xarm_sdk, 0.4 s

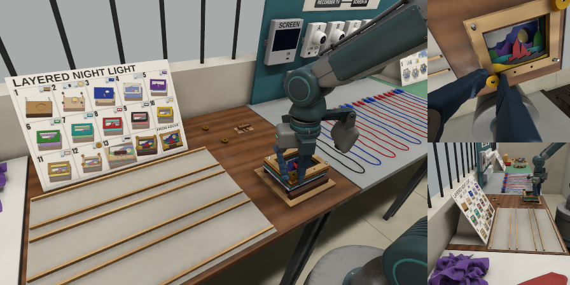R 323 66 83, -5 -14 -99, -27 -95 15, 22. Base. Camera -65 399 503, 78 -21 -59, -22 -97 5
arm.set_servo_cartesian([322.6, 66.4, 83.4, 171.6, 0.4, -15.7])
arm.set_gripper_position(210)
base.move(0.0, 0.0, 0.0)

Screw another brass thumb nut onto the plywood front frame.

arm.set_servo_cartesian([314.3, 73.9, 83.4, 171.3, 0.3, -72.0])
arm.set_gripper_position(2)
base.move(-0.2, -0.1, 0.0)
